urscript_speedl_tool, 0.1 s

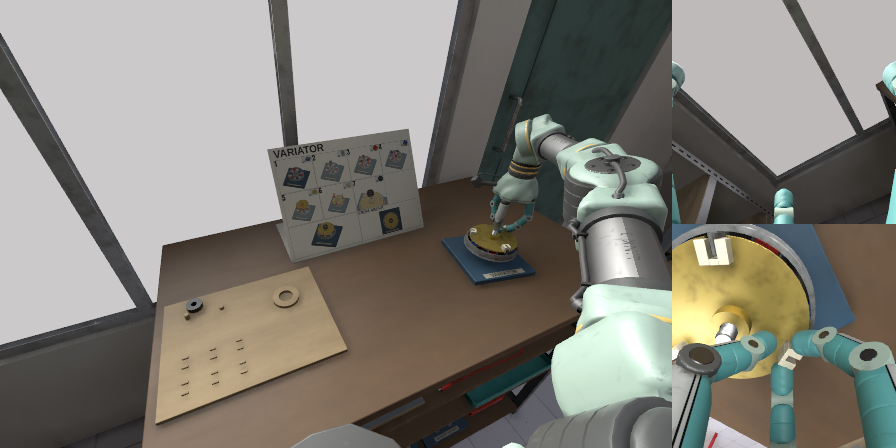R 436 455 618, 2 100 -1, 77 -1 64, 16, tips 0 -15 147, 14 7 145, -15 7 146. L -525 133 43, -31 7 95, 95 5 31, 142, tips 0 82 147, 71 -41 147, -71 -41 147. Base. Head -30 36. Camera 547, 0 59 81, 100 0 0

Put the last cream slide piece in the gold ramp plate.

speedl(in_tool([0.000, 0.000, 0.000, 0.00, 0.00, 0.00]), a=5) # right
rq_move(231) # right
set_thumb([0.000, 0.005, -0.011]) # right
set_index([0.036, 0.003, 0.017]) # right
set_middle([-0.030, 0.010, 0.010]) # right
speedl(in_tool([0.000, 0.000, 0.000, 0.00, 0.00, 0.00]), a=5) # left
rq_move(0) # left
set_thumb([0.000, 0.000, 0.000]) # left
set_index([0.000, 0.000, 0.000]) # left
set_middle([0.000, 0.000, 0.000]) # left
set_base([0.000, 0.000, 0.00])
set_head([0.00, 0.00])
